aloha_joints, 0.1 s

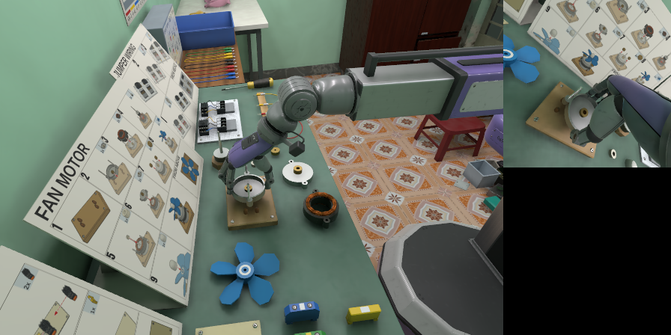R joints -2 93 153 -2 -56 3, 793 31 58, -1 0 -100, 100 -1 -1, 70, tips 15 4 123, 21 89 123, 3 90 123, -13 83 120, -28 83 106. Torso joints 532. Base. Camera 796 528 538, -2 -76 -65, -99 9 -7
[-0.028, 1.615, 0.153, -0.033, -0.978, 0.050, 0.75, 0.015, 0.004, 0.123, 0.021, 0.089, 0.123, 0.003, 0.090, 0.123, -0.013, 0.083, 0.120, -0.028, 0.083, 0.106, 0.532, 0.000, 0.000, 0.000]

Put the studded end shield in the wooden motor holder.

[-0.032, 1.609, 0.152, -0.041, -0.967, 0.055, 0.60, 0.017, 0.036, 0.118, 0.020, 0.068, 0.123, 0.004, 0.079, 0.122, -0.012, 0.080, 0.120, -0.028, 0.084, 0.106, 0.532, 0.000, 0.000, 0.000]
